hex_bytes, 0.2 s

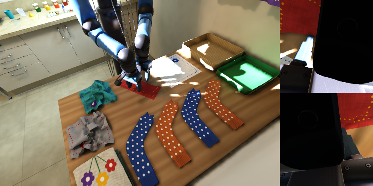R -78 561 504, 5 100 8, 86 0 -52, 54. L -29 562 583, -5 100 -8, -86 0 52, 54. Base. Camera 601, -7 77 63, 100 8 0

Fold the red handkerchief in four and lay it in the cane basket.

80B7FF85E8008008006D780B80085E8008008006DB800800800
